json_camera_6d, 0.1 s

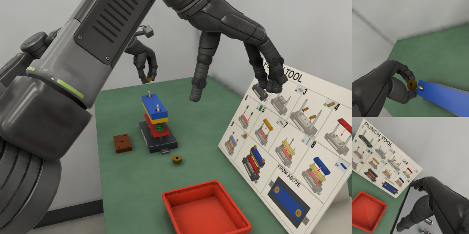R 86 -44 471, 7 91 40, 96 -17 22, 96, tips 15 -12 123, 21 106 124, 4 106 125, -13 107 122, -28 104 102. L -96 -131 1041, 7 91 40, -50 38 -78, 20, tips 15 -28 124, 24 -64 126, 6 -63 125, -10 -41 56, -22 -42 51. Base. Camera 483, -7 -91 -40
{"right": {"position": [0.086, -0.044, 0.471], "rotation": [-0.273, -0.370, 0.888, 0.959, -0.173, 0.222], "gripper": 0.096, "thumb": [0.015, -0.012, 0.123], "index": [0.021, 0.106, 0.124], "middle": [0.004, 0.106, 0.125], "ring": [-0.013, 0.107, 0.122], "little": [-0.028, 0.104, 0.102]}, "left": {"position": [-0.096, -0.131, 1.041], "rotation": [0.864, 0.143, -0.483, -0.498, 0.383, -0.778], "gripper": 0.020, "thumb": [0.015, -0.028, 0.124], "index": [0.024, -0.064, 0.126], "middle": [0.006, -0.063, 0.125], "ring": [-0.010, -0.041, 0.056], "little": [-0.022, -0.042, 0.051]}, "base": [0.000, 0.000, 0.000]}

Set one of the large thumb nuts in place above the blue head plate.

{"right": {"position": [0.086, -0.045, 0.472], "rotation": [-0.273, -0.368, 0.889, 0.959, -0.173, 0.223], "gripper": 0.096, "thumb": [0.015, -0.012, 0.123], "index": [0.021, 0.106, 0.124], "middle": [0.004, 0.106, 0.125], "ring": [-0.013, 0.107, 0.122], "little": [-0.028, 0.104, 0.102]}, "left": {"position": [-0.094, -0.123, 1.044], "rotation": [0.867, 0.142, -0.478, -0.494, 0.386, -0.779], "gripper": 0.006, "thumb": [0.017, -0.045, 0.119], "index": [0.022, -0.055, 0.123], "middle": [0.006, -0.056, 0.122], "ring": [-0.010, -0.042, 0.056], "little": [-0.021, -0.042, 0.050]}, "base": [0.000, 0.000, 0.000]}
